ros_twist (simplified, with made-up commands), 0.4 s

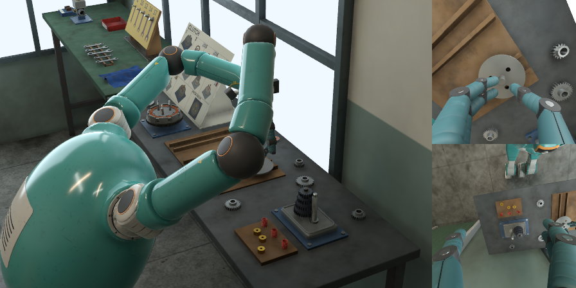R 397 -187 361, 0 0 -100, 0 100 0, 126, tips 0 -75 146, 12 74 147, -12 74 147. L 549 194 74, 1 0 -100, 83 -56 0, 19, tips 0 19 146, 12 -17 146, -12 -17 147. Base. Camera -108 -1412 1070, 27 83 -49, 94 -33 -4

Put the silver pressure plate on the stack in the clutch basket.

right_twist: {linear: {x: 0.000, y: 0.000, z: 0.000}, angular: {x: 0.00, y: 0.00, z: 0.00}}
right_gripper: {position: 0.126}
right_thumb: {thumb_x: 0.000, thumb_y: 0.000, thumb_z: 0.000}
right_index: {index_x: 0.000, index_y: 0.000, index_z: 0.000}
right_middle: {middle_x: 0.000, middle_y: 0.000, middle_z: 0.000}
left_twist: {linear: {x: -0.002, y: -0.001, z: -0.053}, angular: {x: 0.00, y: 0.00, z: -0.02}}
left_gripper: {position: 0.019}
left_thumb: {thumb_x: 0.000, thumb_y: 0.000, thumb_z: 0.000}
left_index: {index_x: 0.000, index_y: 0.000, index_z: 0.000}
left_middle: {middle_x: 0.000, middle_y: 0.000, middle_z: 0.000}
cmd_vel: {linear: {x: 0.000, y: 0.000}, angular: {z: 0.000}}
